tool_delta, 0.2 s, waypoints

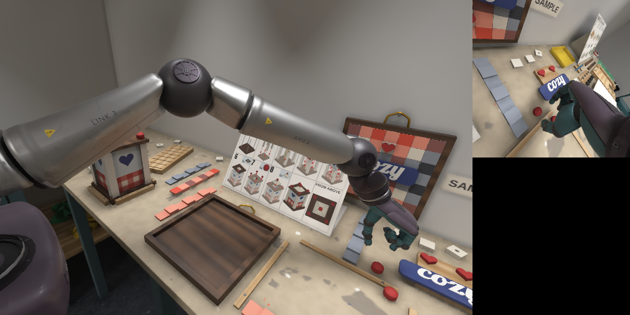R 355 378 388, -1 100 -1, 97 1 -23, 23, tips 15 20 124, 15 73 126, 6 44 74, -10 40 67, -22 39 60. Base. Camera 466, 2 41 91, 100 -4 0

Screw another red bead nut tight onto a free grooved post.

R498517529499501499501t500500500i500500500m500500500r500500500l500500500 B500500500
